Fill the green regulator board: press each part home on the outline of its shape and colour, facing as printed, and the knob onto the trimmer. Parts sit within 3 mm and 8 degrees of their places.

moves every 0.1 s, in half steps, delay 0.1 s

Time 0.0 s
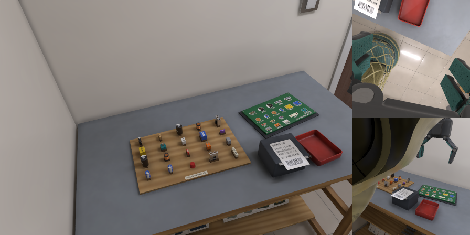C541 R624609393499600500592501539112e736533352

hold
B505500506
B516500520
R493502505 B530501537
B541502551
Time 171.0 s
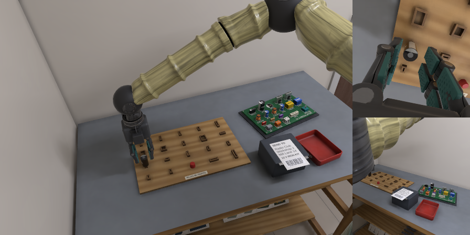C541 R458668401500600500596500527039e566561418

hold
R500500500
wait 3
R502500500
hold
hold
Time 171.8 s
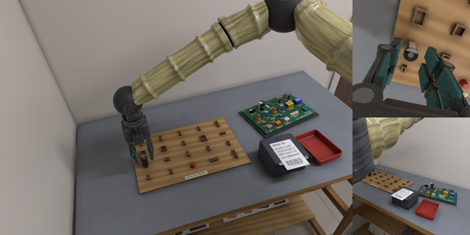C541 R459668401501600500596500527039e567561418

hold
R498512500
R496522499
R498524500500502500500
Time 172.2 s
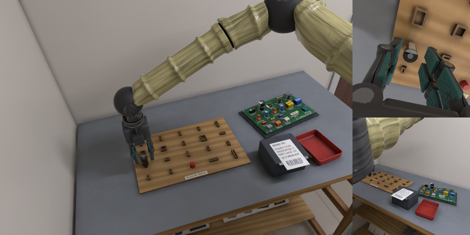C541 R458670401501600500596499527039e566562417

R500518500500502500474
hold
hold
hold
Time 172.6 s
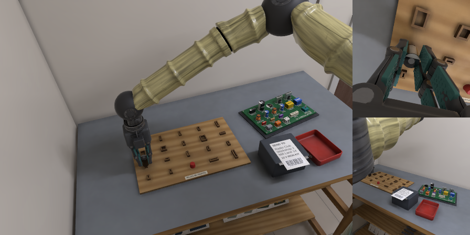C541 R458673401501600500596499526022e565563417

R498498500
R500486500e506498503
R504472501500498500500e513490504
R519452509500492500500e529476509
R537440520500484500500e550468516
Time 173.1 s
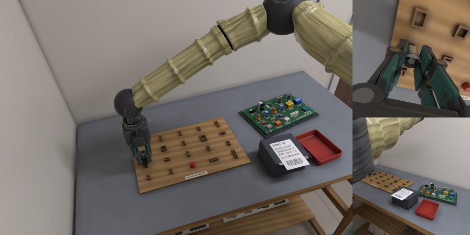C541 R459669401500600500596500528022e568560418

R568446540500474500500e582472530
R597470553498464500500e601482537
R610488561498458498500e611494539
R611496563498456498500e612500535
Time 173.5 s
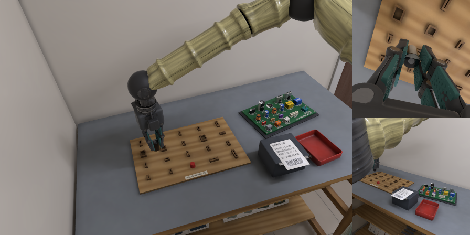C541 R475659411499600500588500548021e589556426

R611500561500456498500e614506531
R611500561500456498500e615508525
R611500561500456498500e614510519
R613500563500456498500e615510513
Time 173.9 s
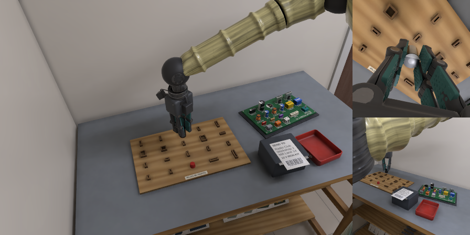C541 R499659424500600500567500574021e614557432

R611500561498458498500e612512509
R613500561498458498500e615514503
R611500561500456498500e612518498
R610500561500456498500e609520494
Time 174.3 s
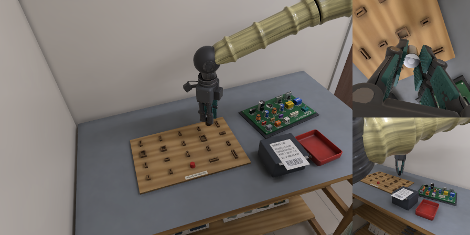C541 R524659438500600500539500592021e640561433

R611500563500456498500e608518487
R611500561500458498500e604520483
R610500561500458498500e599522480
R610500561500456498500e599524476
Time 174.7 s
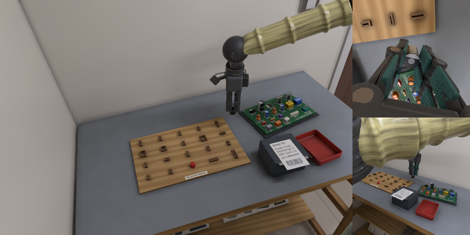C541 R548659452500600500508500600021e663565430

R611500561500456498500e594524473
R611498561500456498500e588524470
R602498558500460498500e578524470
R593504552500464500500
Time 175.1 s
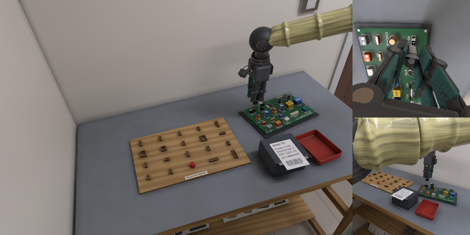C541 R572659466500600500475500597021e682571423

R569520538500472498500
R545538524500482498500
R520542512500490498500
R506536503
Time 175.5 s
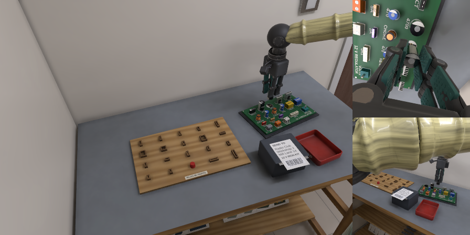C541 R586665473500600500457500590021e688575421

R500524498
R498514498
R498506500
hold
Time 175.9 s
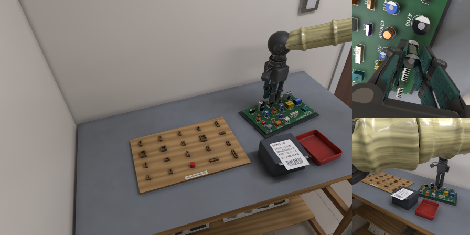C541 R586670474500600500457500590021e688575422

hold
R498498498
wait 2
R498498498
R496498497
hold
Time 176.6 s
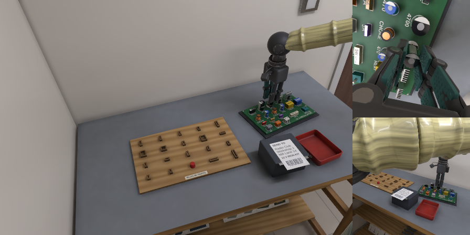C541 R586670474500600500457500590021e687575422

hold
hold
R498500498
R499504496
R499510496e502510500
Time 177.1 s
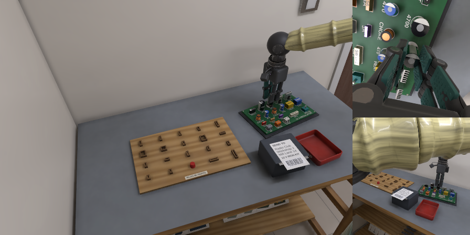C541 R585670473500600500457500590021e687575422

R498514498
R500518498
R500520498
R500520498500500500500
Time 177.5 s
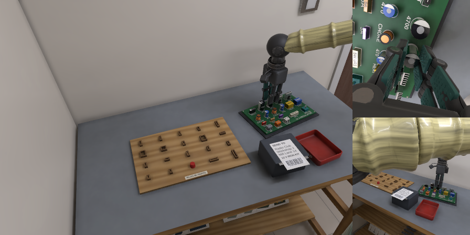C541 R585672473500600501457500590021e687577422

hold
hold
R500504500498500500505
R500500500498500500510
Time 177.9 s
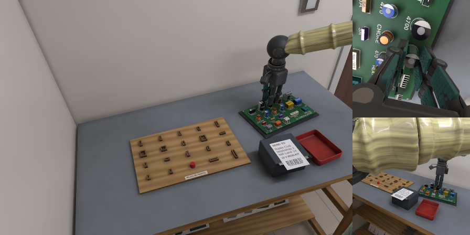C541 R585673473500600501457499590021e687577422

R500498498500500500508
R500492498
R498482498
R496472497
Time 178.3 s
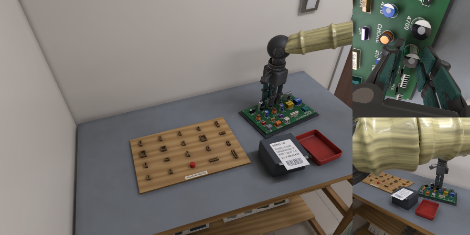C541 R585672473500600501457499590030e688576422

R489470490
R475476478500502498500
R449484455500504498500e471492513
R424494435500504500500
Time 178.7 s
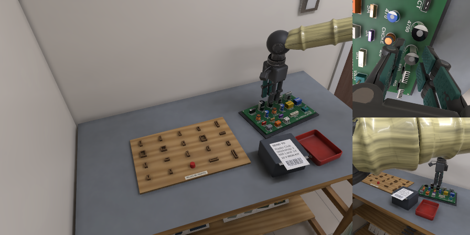C541 R581666470500600501458499591030e685574423

R408500422500504500500
R403500415500506500500e431478527
R399498412498506500500e422482528
R401498413498506502500e419482525
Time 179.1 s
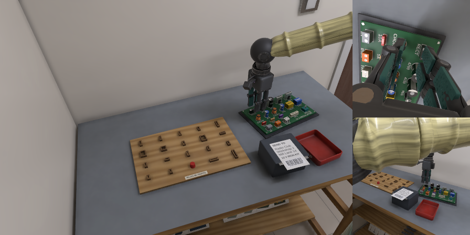C541 R562666452501600501462499592030e670570428

R399498412500506502500e409480523
R399500412500506502500e407480521
R397500410500504502500e397486519
R399498412500504502500e394486515
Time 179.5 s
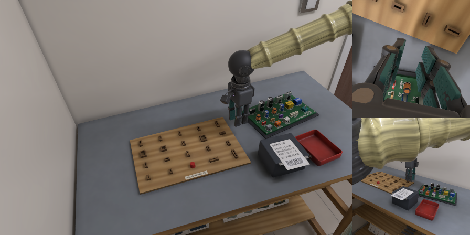C541 R540666433501600501466500594030e649565433

R399498412500506502500e391486510
R401500413500506500500e388488506
R401504415500506500500e384492501
R404508417498506502500e391500498
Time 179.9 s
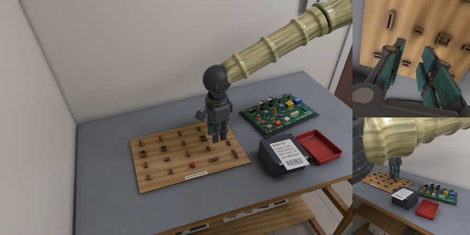C541 R519666414501600501470499595030e624562434

R419516428e402504494
R438524445500502502500e420508493
R461532465500502502500e448520497
R479532482500502502500
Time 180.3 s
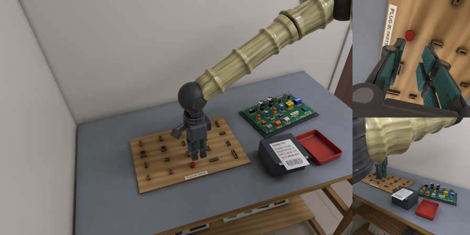C541 R503671399501600501472500596030e606564432

R491524494
R498516498
R500508498
hold
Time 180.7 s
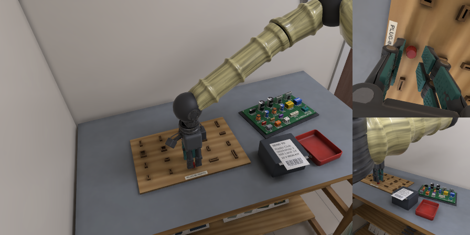C541 R501676398500600500473500596030e604566433

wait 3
R500500500
R502500502
hold
hold
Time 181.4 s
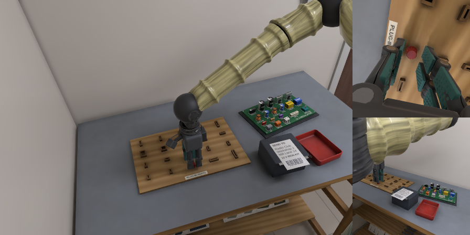C541 R501676398500600500473500596030e604566433

hold
R498510498
R496518497
R496520497
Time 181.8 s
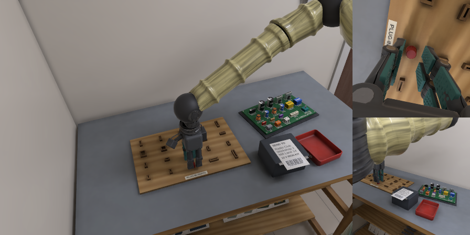C541 R501677398500600500473500596030e603567433

R498514498
hold
hold
R500500500500500500477
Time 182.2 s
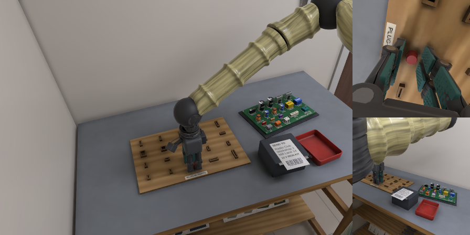C541 R501680398500600500473500596030e602568433

hold
hold
hold
hold
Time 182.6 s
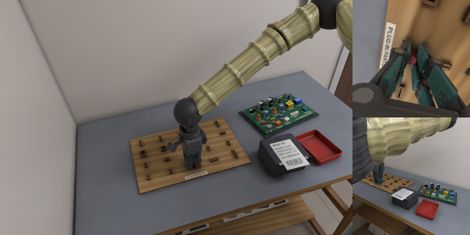C541 R501680398500600500473500596013e602568433

hold
R500486500e506498501
R502468500e514488500
R521446510e536474500
R543436523500498500500e564468503
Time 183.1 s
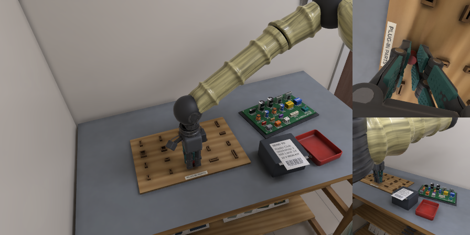C541 R502675398500600500473500596013e606565433

R576448541500496500500e595472504
R602470556500496498500e621488506
R615486562498496498500e633502502
R617494564498496498500e633506496
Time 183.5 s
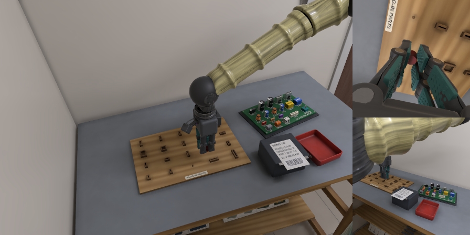C541 R519666408500600501471499596013e631562434

R617500562500494498500e632512489
R617500562500494498500e631516483
R619502562500496498500e628522477
R617500564500496498500e625524470
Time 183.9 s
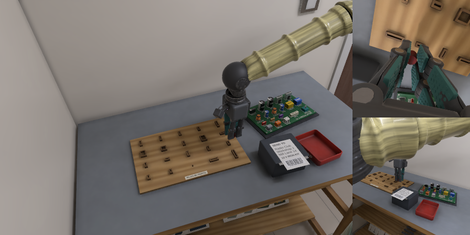C541 R545665422500600500467500594013e660566430

R617500562500494498500e622526463
R617500562e621530457
R617500564500496498500e615530452
R619502564500494498500e606534449
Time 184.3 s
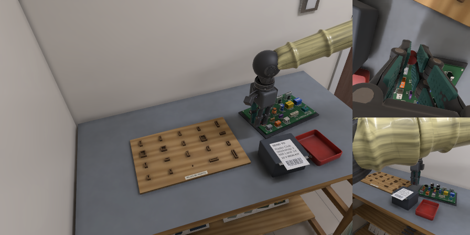C541 R570665436499600500464500593013e687572421

R617500564e598540447
R617500562500496498500e592542444
R615500562500494498500e582544445
R612504559
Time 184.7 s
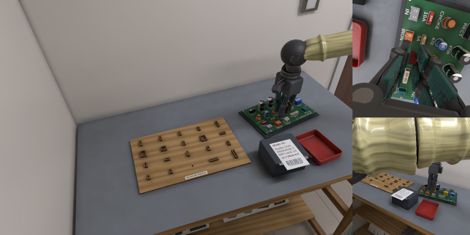C541 R595666450499600500460500592013e708582409

R597506553503496496500
R580510544
R556512532500498498500
R535514520500498498500
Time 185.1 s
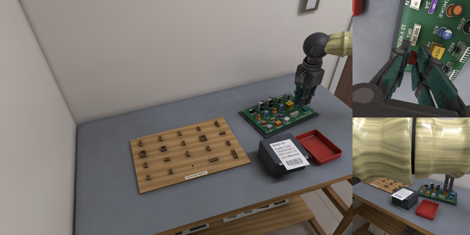C541 R615667461500600500458500591013e718588401

R519514509
R506514503
R500508500
hold
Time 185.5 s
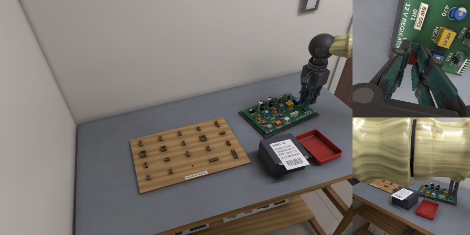C541 R618670463500600500457500590013e718589401

hold
R498500498
R495500495
R495502495
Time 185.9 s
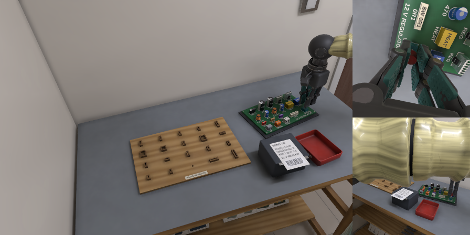C541 R618671463500600500457500590013e718589401

R496502497
R498506498
R500510500
hold
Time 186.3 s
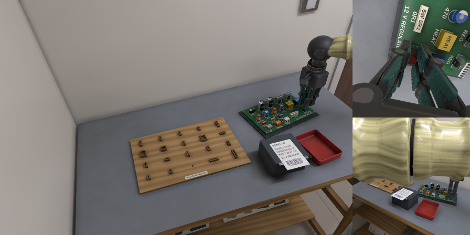C541 R618672462501600500457500590013e718589401

hold
R498498498
hold
hold
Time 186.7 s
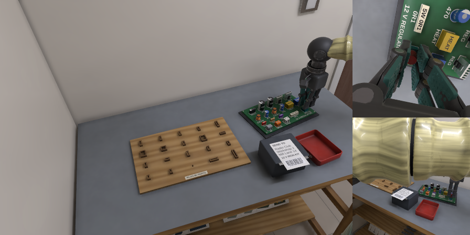C541 R618673462500600500457500590013e718589401

hold
R498506500
R498514500
R500518500
R500518498
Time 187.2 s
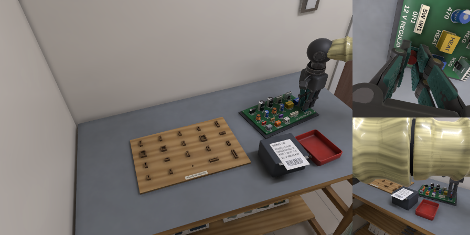C541 R618674462501600500457500590013e717588402

R500520498
hold
hold
R500508500500500500505
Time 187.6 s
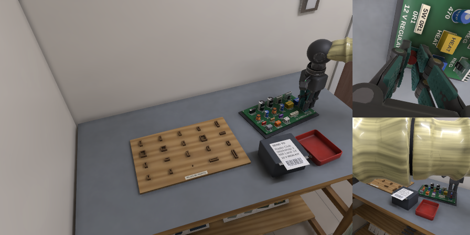C541 R618674462501600501457499590013e717589402

R500500500498500500510
R500498500498500500508
R498492498
R499480496
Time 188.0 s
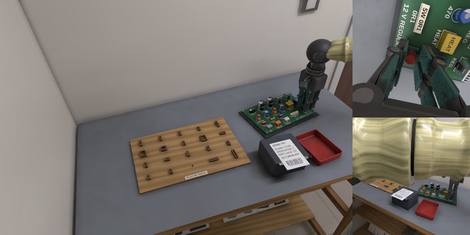C541 R618674463501600500457500590021e717589402

R498462498
R497432495
R498402489500500500516
R500384474
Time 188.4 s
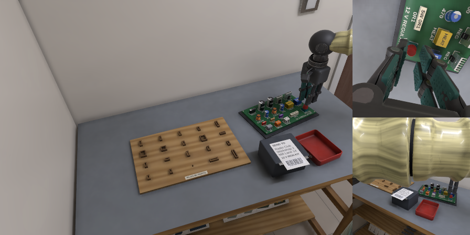C541 R618660462500600500457500590024e720589399

R501382458500500500529
R501404447
R501432445498500500520
R502460454
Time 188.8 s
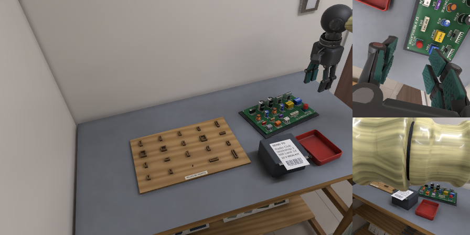C541 R619640451500600501457499590065e725591394

R500478464498500498520
R500490474
R498494486500500500500
hold
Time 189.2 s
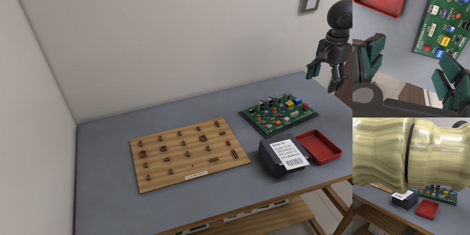C541 R619637446500600501457499590085e726593393

hold
R498500498
hold
hold
hold
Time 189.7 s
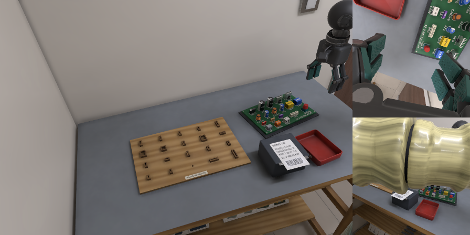C541 R619637445500600501457500590085e726593393

hold
hold
hold
hold
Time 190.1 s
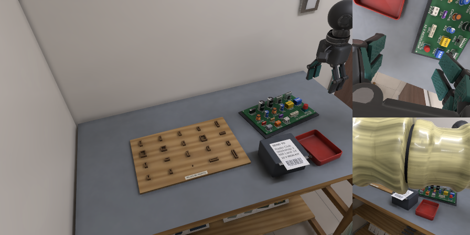C541 R619637445500600501457500590085e726593393

hold
hold
hold
hold
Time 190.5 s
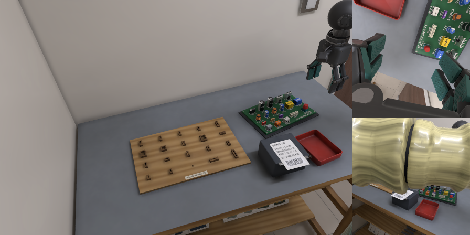C541 R619637445500600501457500590085e726593393

done
